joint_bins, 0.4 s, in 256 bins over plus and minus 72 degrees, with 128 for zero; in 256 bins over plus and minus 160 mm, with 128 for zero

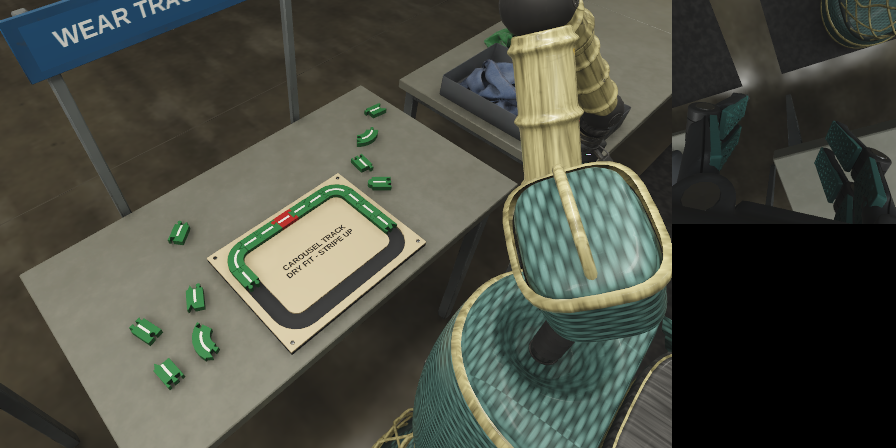R joints 149 9 -79 132 45 -43 105, 219 -663 168, 0 0 -100, 63 77 0, 80. Torso joints 636. Base. Camera 83 425 1090, 42 -47 -78, -75 -67 0

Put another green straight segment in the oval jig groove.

130 128 130 128 126 130 122 182 128 128 128 128
